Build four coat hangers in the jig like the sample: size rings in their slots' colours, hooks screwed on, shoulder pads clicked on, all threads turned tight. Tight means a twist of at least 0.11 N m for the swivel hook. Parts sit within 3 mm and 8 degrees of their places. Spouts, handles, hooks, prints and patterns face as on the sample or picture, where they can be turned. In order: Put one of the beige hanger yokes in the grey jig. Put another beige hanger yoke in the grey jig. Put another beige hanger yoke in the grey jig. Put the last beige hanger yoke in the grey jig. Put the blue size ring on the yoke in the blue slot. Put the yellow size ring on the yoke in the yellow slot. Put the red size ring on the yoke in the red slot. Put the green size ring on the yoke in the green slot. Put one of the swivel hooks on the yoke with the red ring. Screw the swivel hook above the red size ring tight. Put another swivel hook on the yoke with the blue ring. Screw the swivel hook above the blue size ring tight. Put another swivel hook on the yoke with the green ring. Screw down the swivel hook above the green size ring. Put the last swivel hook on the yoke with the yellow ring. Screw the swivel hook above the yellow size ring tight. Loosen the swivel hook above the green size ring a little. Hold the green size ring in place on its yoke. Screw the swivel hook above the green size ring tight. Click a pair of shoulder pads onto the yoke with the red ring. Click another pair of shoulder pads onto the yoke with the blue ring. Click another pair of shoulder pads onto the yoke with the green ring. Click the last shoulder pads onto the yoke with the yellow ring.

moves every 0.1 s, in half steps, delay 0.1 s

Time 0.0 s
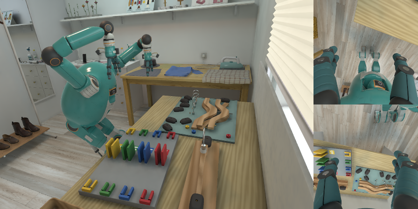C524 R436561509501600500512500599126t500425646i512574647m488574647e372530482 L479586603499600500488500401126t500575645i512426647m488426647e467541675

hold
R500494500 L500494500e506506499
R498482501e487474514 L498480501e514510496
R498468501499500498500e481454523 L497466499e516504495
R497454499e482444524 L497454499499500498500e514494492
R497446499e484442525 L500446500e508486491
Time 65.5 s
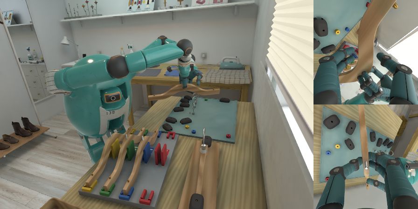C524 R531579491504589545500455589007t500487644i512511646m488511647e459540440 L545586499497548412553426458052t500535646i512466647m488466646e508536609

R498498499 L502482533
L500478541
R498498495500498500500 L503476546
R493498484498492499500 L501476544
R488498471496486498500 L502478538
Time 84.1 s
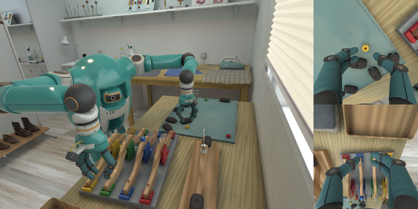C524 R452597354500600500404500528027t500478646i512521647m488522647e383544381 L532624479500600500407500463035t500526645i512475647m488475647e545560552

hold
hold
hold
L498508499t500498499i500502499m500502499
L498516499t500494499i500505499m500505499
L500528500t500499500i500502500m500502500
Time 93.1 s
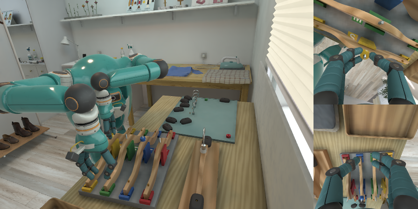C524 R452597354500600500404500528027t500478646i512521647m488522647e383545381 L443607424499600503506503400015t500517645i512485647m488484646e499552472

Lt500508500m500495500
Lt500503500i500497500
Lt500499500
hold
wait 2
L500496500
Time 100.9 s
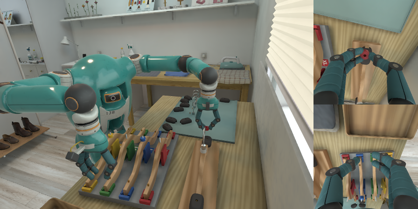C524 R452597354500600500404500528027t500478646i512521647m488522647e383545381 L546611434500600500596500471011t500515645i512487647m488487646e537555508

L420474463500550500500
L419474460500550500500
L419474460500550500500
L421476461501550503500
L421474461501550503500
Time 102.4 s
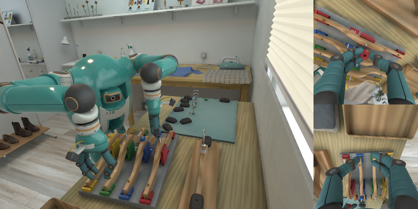C524 R452597354500600500404500528027t500478646i512521647m488522647e383545381 L492598408500600501509501400011t500515645i512487647m488487646e511549479

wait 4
L502502501
L504504500
L507506499500498500500
L509506499
L509506499502498501500
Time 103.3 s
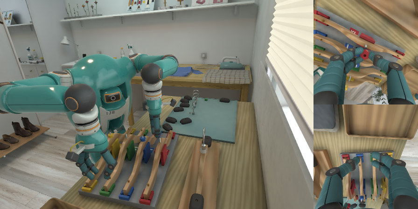C524 R452597354500600500404500528027t500478646i512521647m488522647e383545381 L493599408500600501510501401011t500515645i512487647m488487646e512549480

L510504497502498501500
L507506499502498501500
L506506500
L504508500500498500500
L503510499
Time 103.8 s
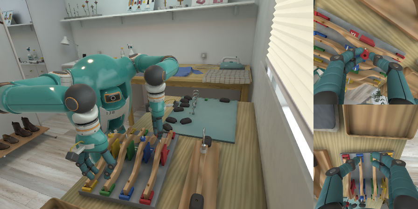C524 R452597354500600500404500528027t500478646i512521647m488522647e383545381 L495601408499600502512502401011t500515645i512487647m488487646e511550479

L500510500
L500510500
L500510500
L500510500
L500510500
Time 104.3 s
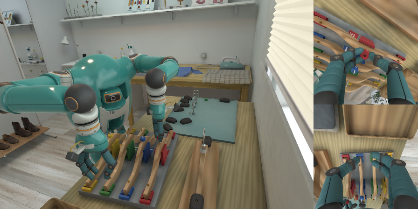C524 R452597354500600500404500528027t500478646i512521647m488522647e383545381 L495603408499600502513502401011t500515645i512487647m488487646e512551479

L500510500
L498510499
L498510499
L499510502
L500510500
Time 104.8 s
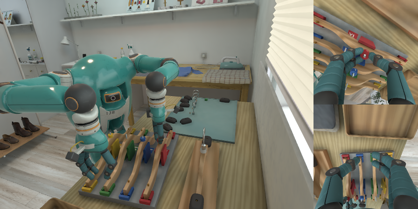C524 R452597354500600500404500528027t500478646i512521647m488522647e383545381 L495606408499600502513502401011t500515645i512487647m488487646e512553479

L500506500
L500504500
hold
hold
L500500500
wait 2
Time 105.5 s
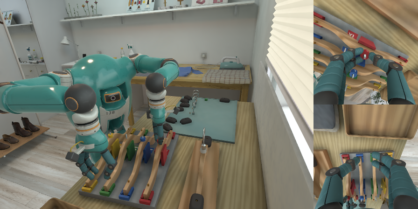C524 R452597354500600500404500528027t500478646i512521647m488522647e383545381 L495607408499600502513502401010t500514645i512487646m488487646e512553479

hold
Lt500490496i500509497m500508497
Lt500496499i500504499m500503499
Lt500501500i500499500m500499500
Lt500502500i500498500m500498500
Lt500503500i500497500m500497500
Lt500504500i500496500m500496500
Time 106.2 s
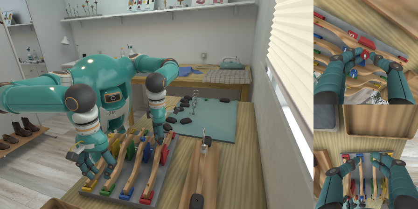C524 R452597354500600500404500528027t500478646i512521647m488522647e383545381 L495607408499600502513502401014t500516645i512485647m488486647e512553479

Lt500508500i500492500m500492500
Lt500509500
Lt500505500m500496500
Lt500501500
Lt500499500
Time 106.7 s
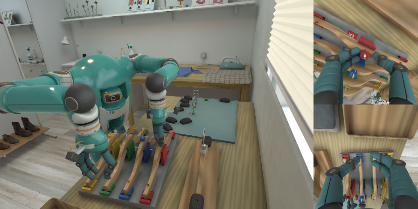C524 R452597354500600500404500528027t500478646i512521647m488522647e383545381 L495607408499600502513502401030t500525645i512478647m488478647e512553479

hold
Lt500499500
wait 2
L500498500
L500492500
L501480503
L504470506500502500500t500503500i500497500m500497500
L510468517500506500500
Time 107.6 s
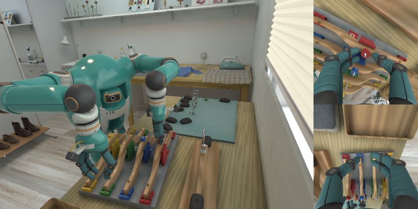C524 R452597354500600500404500528027t500478646i512521647m488522647e383545381 L495604408499600502513502401030t500524645i512477647m488478647e512552480

L519472534500508500500i500498500m500497500
L529482555500512500500
L539490572500518500500
L546498584500522500500
L549504591502524501500
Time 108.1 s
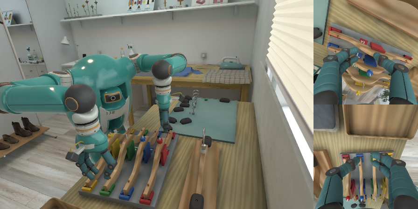C524 R452597354500600500404500528027t500478646i512521647m488522647e383545381 L503599422500600501500501400035t500527645i512474647m488475647e523549490

L550508594502524501500
L550508594502524501500
L550508594502524501500
L550508594500524500500
L550508594500524500500
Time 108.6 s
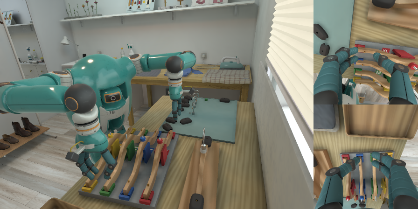C524 R452597354500600500404500528027t500478646i512521647m488522647e383545381 L517601448500600501477501403035t500527645i512474647m488474647e539551515

L550508594502524501500
L550508594502524501500
L550508594500522500500
L551508592500522500500
L549508591502524501500
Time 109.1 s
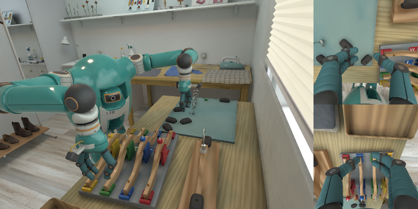C524 R452597354500600500404500528027t500478646i512521647m488522647e383545381 L530603474500600501456501410035t500527645i512474647m488474647e545551544

L549508591502524501500
L549508591501522498500e477474599
L549508591501524498500
L547508591502524501500
L549508591502524501500
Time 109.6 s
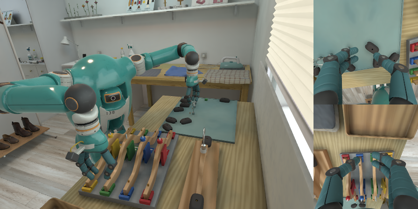C524 R452597354500600500404500528027t500478646i512521647m488522647e383545381 L544605500500600501437501422035t500527645i512474647m488474647e540546571

L550508594500524500500
L549508596500524500500
L549508596500524500500
L550508594502524501500
L550508594502524501500
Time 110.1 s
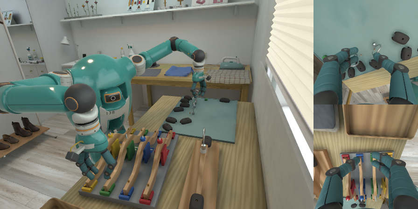C524 R452597354500600500404500528027t500478646i512521647m488522647e383545381 L557608525500600500422500438035t500527645i512474647m488474647e528537591

L549510591501524498500
L549512591501524498500
L547518591500524500500
L546528588502524501500
L544538583502522501500
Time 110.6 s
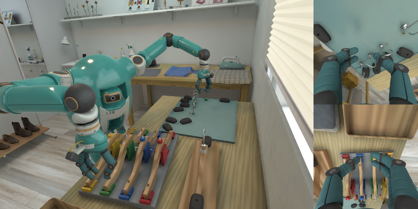C524 R452597354500600500404500528027t500478646i512521647m488522647e383545381 L571611551500600500410500457035t500527645i512474647m488474647e519531598

L541544579500520500500
L536544571500518500500
L529540555501516498500
L519530538501512498500
L512518522
